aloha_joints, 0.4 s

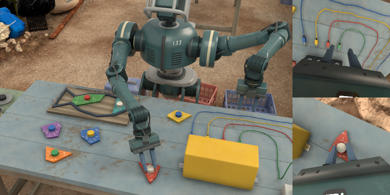R joints 83 -8 -77 32 -105 63 -1, 672 74 31, 36 31 -88, 64 -77 0, 29. L joints -10 116 16 106 -63 87 -159, 379 410 166, 0 0 -100, 0 100 0, 44. Torso joints 286. Base. Camera 1480 287 980, -77 -22 -59, -27 96 -1
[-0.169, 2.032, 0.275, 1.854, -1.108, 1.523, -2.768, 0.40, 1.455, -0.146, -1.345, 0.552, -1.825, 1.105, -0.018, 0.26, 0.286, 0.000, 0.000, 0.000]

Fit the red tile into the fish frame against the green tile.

[-0.168, 2.032, 0.275, 1.855, -1.108, 1.523, -2.768, 0.40, 1.476, -0.142, -1.339, 0.562, -1.819, 1.126, -0.012, 0.00, 0.286, 0.000, 0.000, 0.000]
